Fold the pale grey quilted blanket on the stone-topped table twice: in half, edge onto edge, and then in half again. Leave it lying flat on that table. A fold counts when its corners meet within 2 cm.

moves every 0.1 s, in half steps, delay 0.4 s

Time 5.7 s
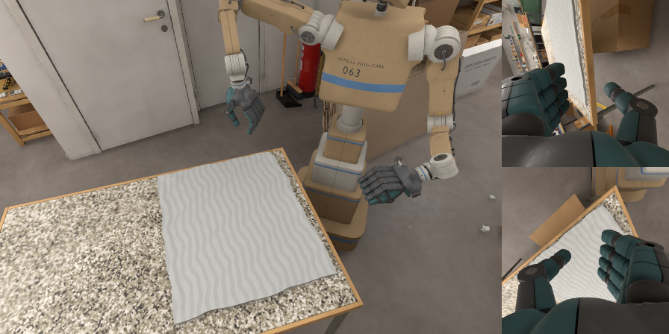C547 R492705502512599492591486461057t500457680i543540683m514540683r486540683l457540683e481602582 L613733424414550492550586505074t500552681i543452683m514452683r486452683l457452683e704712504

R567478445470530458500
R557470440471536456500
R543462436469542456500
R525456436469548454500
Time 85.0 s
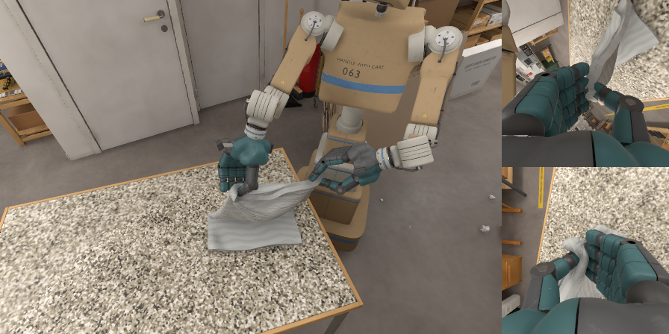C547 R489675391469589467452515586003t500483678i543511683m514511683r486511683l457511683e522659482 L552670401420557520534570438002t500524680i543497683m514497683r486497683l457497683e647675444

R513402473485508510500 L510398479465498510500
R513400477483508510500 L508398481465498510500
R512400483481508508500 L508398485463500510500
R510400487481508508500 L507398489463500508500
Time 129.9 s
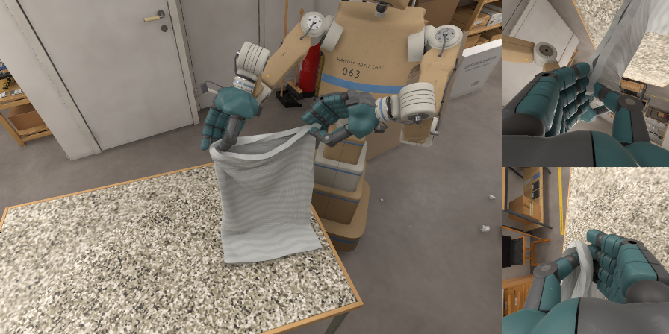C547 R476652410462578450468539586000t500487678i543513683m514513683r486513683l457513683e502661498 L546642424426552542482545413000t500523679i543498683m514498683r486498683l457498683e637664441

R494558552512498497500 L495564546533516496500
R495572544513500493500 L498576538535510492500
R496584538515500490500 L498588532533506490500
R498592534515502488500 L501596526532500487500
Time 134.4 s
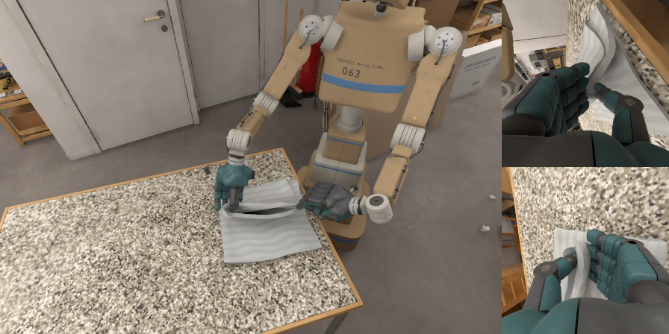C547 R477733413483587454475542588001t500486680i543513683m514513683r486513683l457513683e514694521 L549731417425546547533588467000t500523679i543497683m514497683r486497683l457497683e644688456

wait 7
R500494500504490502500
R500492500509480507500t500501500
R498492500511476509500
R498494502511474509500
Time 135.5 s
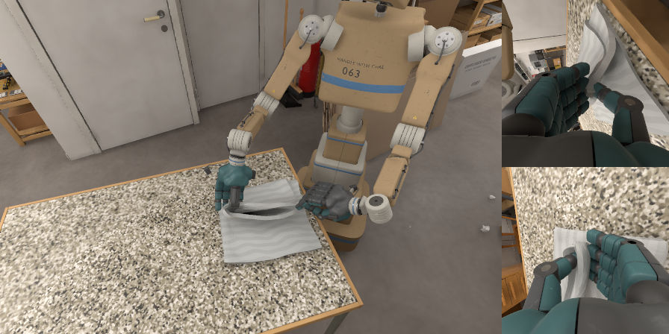C547 R477734413483587454475542588001t500485680i543513683m514513683r486513683l457513683e514694521 L549731417425546547533588467000t500523679i543497683m514497683r486497683l457497683e644688456

R498492502513472510500t500501500
R500494500513472511500
R500494500513470511500
R498494500515468512500
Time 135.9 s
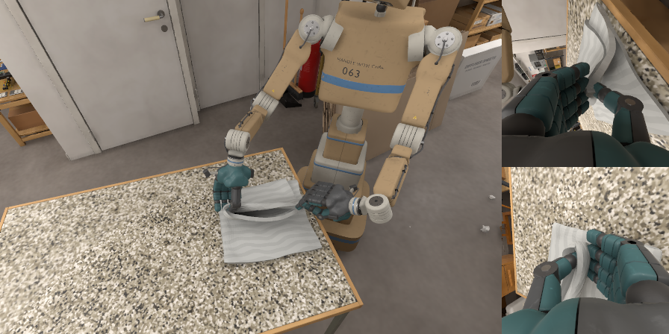C547 R476733412485589457461535585002t500485680i543513683m514513683r486513683l457513683e513692519 L549731417425546547533588467000t500523679i543497683m514497683r486497683l457497683e644688456

R498492500515468512500
R500492500515468512500
R500492500515468512500t500502499
R498492498515468512500
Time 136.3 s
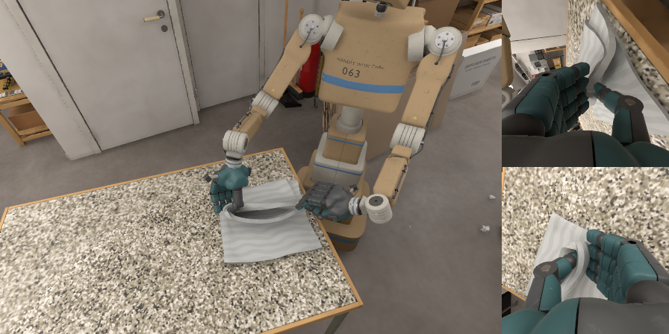C547 R476733412487592463438521576003t500484681i543512683m514513683r486512683l457512683e512688514 L549731417425546547533588467000t500523679i543497683m514497683r486497683l457497683e644688456

R498494498515468512500
R500492498515468512500 L508496503500500500500
R500492500515468514500
R500492498515468514500
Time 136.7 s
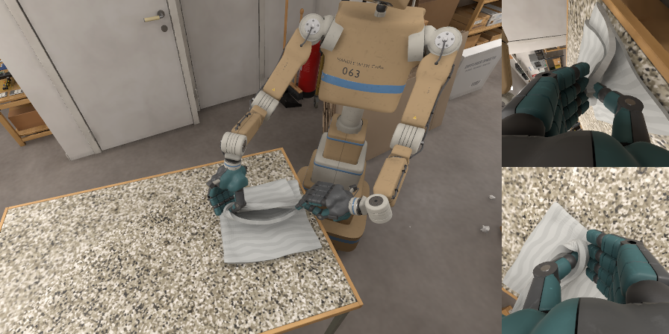C547 R475732412487595471420508560004t500483681i543512683m514512683r486512683l457512683e513684508 L549731417424546547533588467000t500523679i543497683m514497683r486497683l457497683e643688456

R500494500515468512500
R500492498515468512500
R500494500515468512500
R502492498515468512500
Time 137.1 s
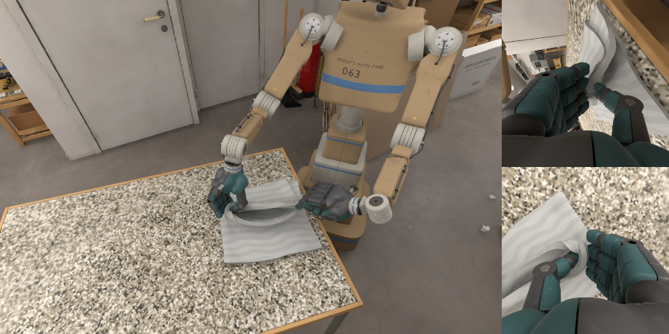C547 R475732411485596478408495539005t500482681i543512683m514512683r486512683l457512683e514681503 L549731417424546547533588467000t500523679i543497683m514497683r486497683l457497683e644688456

R502494500515470512500
R502492498513470511500
R502494500513472511500
R500494500511472511500
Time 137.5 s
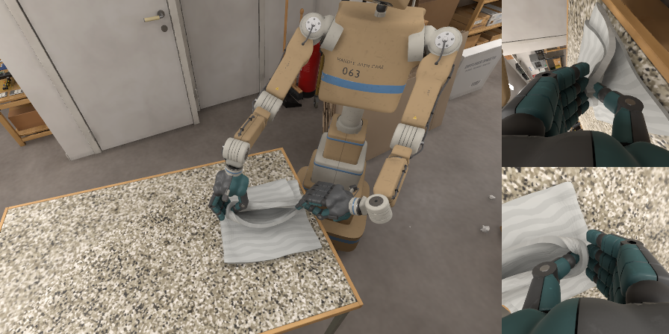C547 R475732410482597484402484515005t500481681i543512683m514512683r486512683l457512683e516678498 L549731417424546547533588467000t500523679i543497683m514497683r486497683l457497683e644688456

R502494500511474509500
R504496500511478509500 L506494503
R504494500505486507500
R504494502502494502500
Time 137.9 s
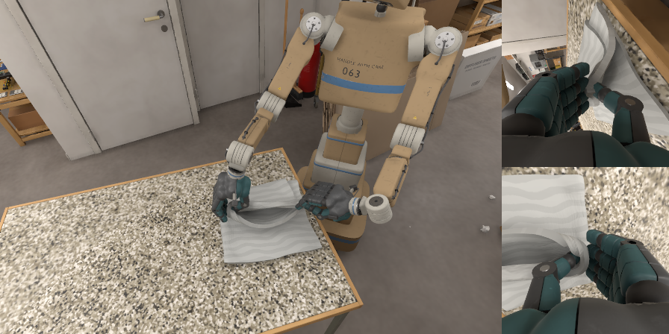C547 R475731409477597489403476493005t500481681i543512683m514512683r486512683l457512683e518676495 L549731417425546547533588467000t500523679i543497683m514497683r486497683l457497683e644688456

hold
hold
hold
hold
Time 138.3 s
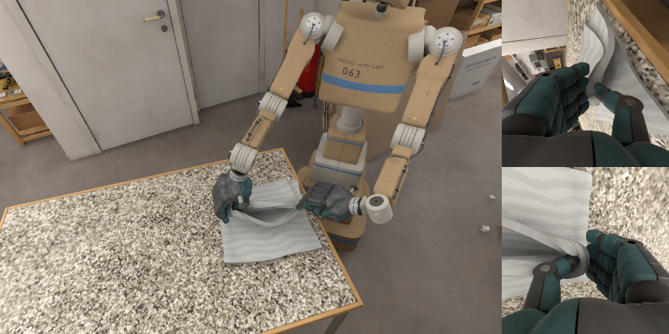C547 R475731409474596491406473481004t500483681i543512683m514512683r486512683l457512683e520676494 L549731417425546547533588467000t500523679i543497683m514497683r486497683l457497683e644688456

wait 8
R500496504
R498496504
R496494502
R494494501
R492494503
R492494503
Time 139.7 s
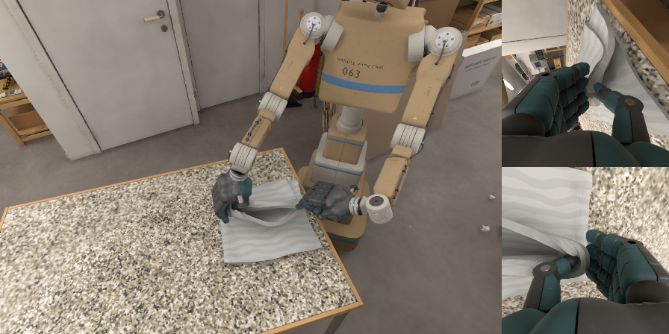C547 R475731409474596491406473481004t500483681i543512683m514512683r486512683l457512683e520676494 L549731417425546547533588467000t500523679i543497683m514497683r486497683l457497683e644688456

R494494503
R494496503
R494496503
R494494501
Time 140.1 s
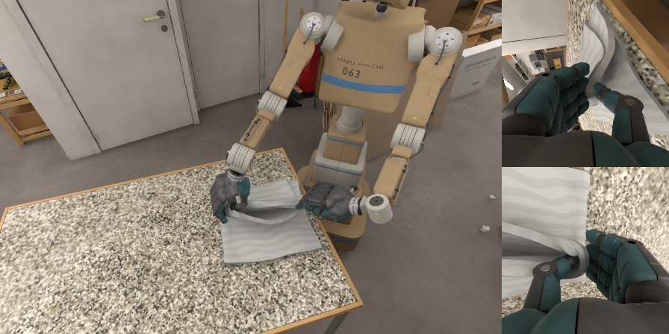C547 R473731409474596491406473481004t500483681i543512683m514512683r486512683l457512683e519674493 L549731417425546547533588467000t500523679i543497683m514497683r486497683l457497683e644688456

R496494504
R498494504
hold
hold
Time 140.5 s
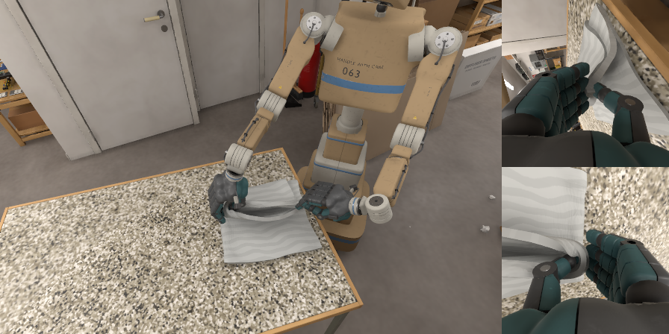C547 R472731408475596491405473481004t500482681i543512683m514512683r486512683l457512683e518673493 L549731417424546547533588467000t500523679i543497683m514497683r486497683l457497683e644688456

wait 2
R500494504t500503499i500501500m500501500r500501500l500501500
R498494504t500500499i500503500m500503500r500503500l500503500
R496494504t500497499i500506500m500506500r500506500l500506500
R496494504t500496499i500507500m500507500r500507500l500507500
R498494504t500497499
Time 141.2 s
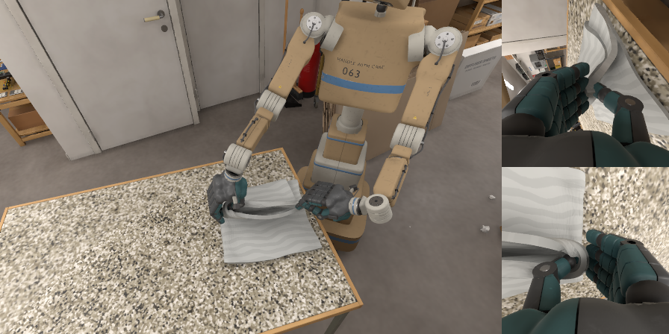C547 R471731408474596491406473481004t500482681i543512683m514512683r486512683l457512683e518673492 L549731417424546547533588467000t500523679i543497683m514497683r486497683l457497683e643688456

R498494504
hold
Rt500502499
Rt500503499
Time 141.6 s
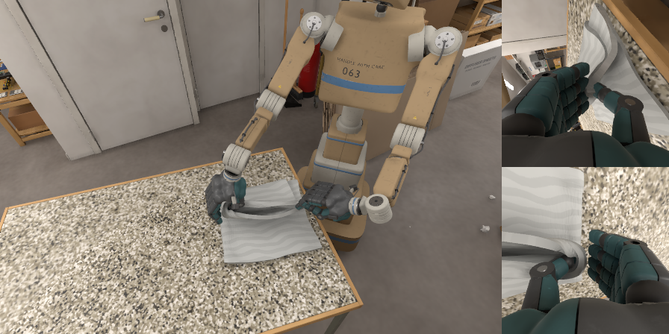C547 R470732408474596491406473481016t500477681i543518683m514518683r486518683l457518683e518672492 L549731417424546547533588467000t500523679i543497683m514497683r486497683l457497683e643688456

Rt500504499
Rt500505498
R504494504t500502499i500496500m500496500r500496500l500496500
R508494505t500501499
R509496505i500496500m500496500r500496500l500496500
R509496505i500496500m500496500r500496500l500496500
R512494503t500501500i500496500m500496500r500496500l500496500
R512494503t500501500i500496500m500496500r500496500l500496500
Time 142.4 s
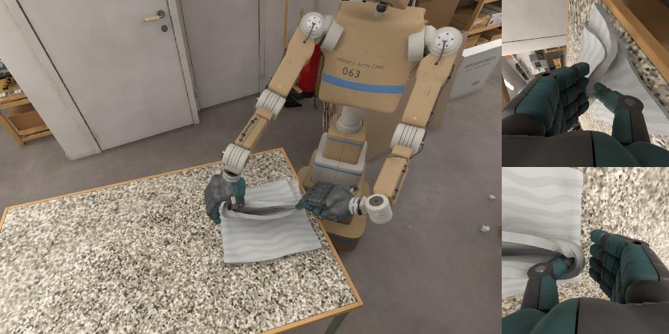C547 R470731408474596491406473481018t500475680i543518683m514518683r486518683l457518683e518672492 L549731417425546547533588467000t500523679i543497683m514497683r486497683l457497683e644688456

R509496505t500500501i500496500m500496500r500496500l500496500 Lt500493498i500503499m500503499r500503499l500503499
R508496505t500501500i500496500m500496500r500496500l500496500 Lt500496499i500502499m500502499r500502499l500502499
Rt500501500i500496500m500496500r500496500l500496500 Lt500498499i500501499m500501499l500501499
Ri500496500m500496500r500496500l500496500
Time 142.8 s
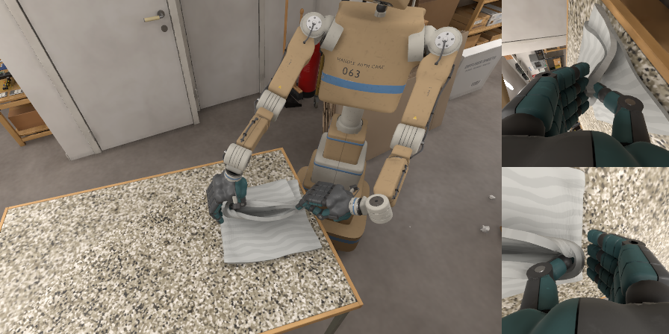C547 R471731408474596491406473481014t500474680i543513683m514513683r486513683l457513683e518673493 L549731417425546547533588467000t500523679i543497683m514497683r486497683l457497683e644688456

Ri500495500m500495500r500495500l500495500 Lr500502499
Ri500495500m500495500r500495500l500495500
Rt500504499i500500499m500500499r500500499l500500499
Rt500508498i500500499m500500499r500500499l500500499
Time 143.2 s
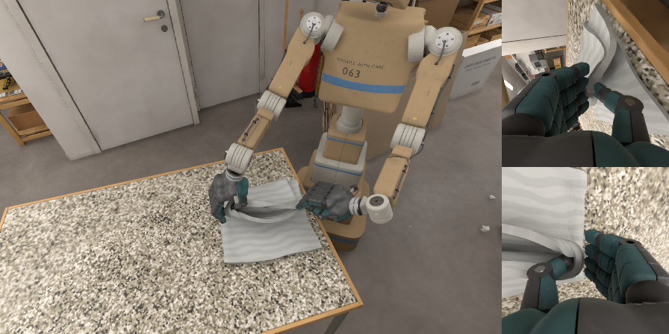C547 R472731409474596491406473481010t500473681i543509683m514509683r486509683l457509683e519674493 L549731417425546547533588467001t500524679i543497683m514497683r486497683l457497683e644688456

Rt500511497i500499499m500499499r500499499l500499499
Rt500510496i500498499m500498499r500498499l500498499
Rt500508497
hold
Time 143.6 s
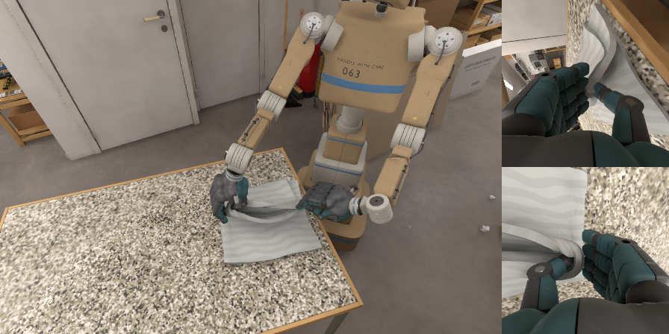C547 R472731408474596491406473481005t500474681i543505683m514505683r486505683l457505683e519674493 L549731417425546547533588467001t500524679i543497683m514497683r486497683l457497683e644688456

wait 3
R500482500500502502500 L502480502498500502500
R496466498500504504500 L498460500496502504500
R499446492500506504500 L498442496491506505500
R503434488500508504500 L503428492489508507500
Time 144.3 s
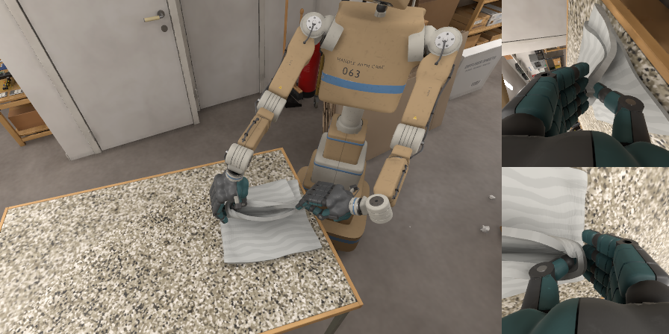C547 R472731408474596491406473481000t500480679i543504682m514504682r486504682l457504682e519674493 L549731417425546547533588467001t500524679i543497683m514497683r486497683l457497683e644688456

R508418479497508506500 L508412487487506507500
R511408473495510506500 L510402481483506506500
R511402469493508507500 L511398477479506508500
R512404467491508507500 L511398473479504508500
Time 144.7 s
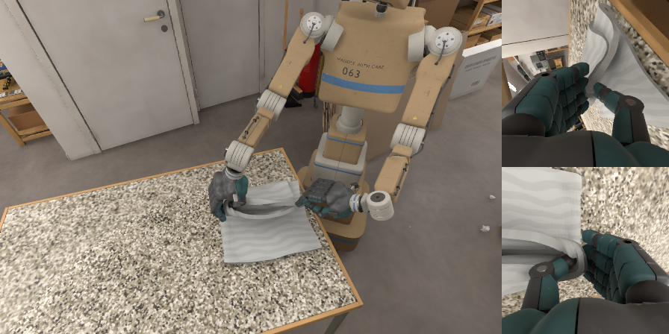C547 R471724407472596492406471485000t500480679i543504682m514504682r486504682l457504682e518670490 L548723416425546547529588462001t500524679i543497683m514497683r486497683l457497683e644687455

R514406465489508507500 L511400473477502507500
R514406465487506509500 L511400471475500507500
R514408465487504511500 L511400473475498507500
R514408465487504511500 L511398471475498507500
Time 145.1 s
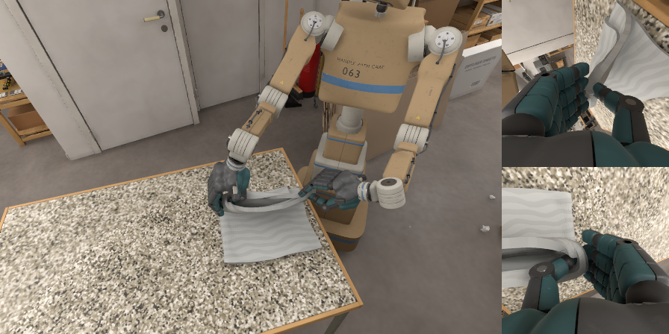C547 R473705400467594490406466492000t500480679i543504682m514504682r486504682l457504682e520660484 L550702411424548543523583449001t500524679i543497683m514497683r486497683l457497683e645683451

R514406465485504510500 L511400471473498507500
R514406465483504510500 L511400471473496509500
R513406469483504510500 L511400475471496509500
R513404471485502512500 L511398475471496509500
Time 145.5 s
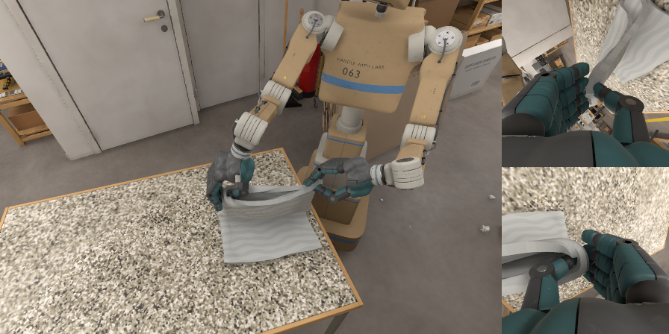C547 R475685391460590483409460500000t500480679i543504682m514504682r486504682l457504682e522651479 L551681403421552533520572434001t500524679i543497683m514497683r486497683l457497683e647677445

R513404473483502512500 L511398477471496509500
R513404475483502512500 L511398477469496509500
R513404477482502514500m500498500 L510398481469496509500
R512402479482502514500i500498500r500498500l500498500 L510398483471494509500
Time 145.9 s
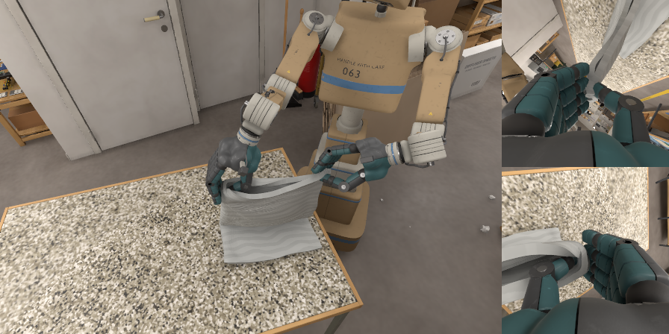C547 R477668384454585475411454507000t500480679i543504682m514505682r486504682l457504682e524645476 L553662397418554522519560422001t500524679i543497683m514497683r486497683l457497683e649671440

R512402485482502514500 L510398487471494511500
R509402489485500512500 L507398489471496511500
R509410493487500513500 L505404492471496509500
R506416497487502513500 L504414496475496509500
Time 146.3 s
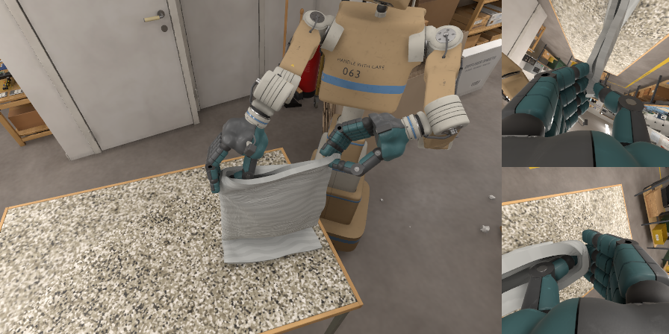C547 R479647377446577466416448514000t500480679i543505682m514505682r486505682l457505682e527636472 L555641391415552507518542411001t500524679i543497683m514497683r486497683l457497683e650662435

R506432501487502509500 L504428500481496508500
R504444502491502507500 L504442502485498506500
R502460504493502505500 L504460502489500505500
R504474504496500504500 L504472502491500505500
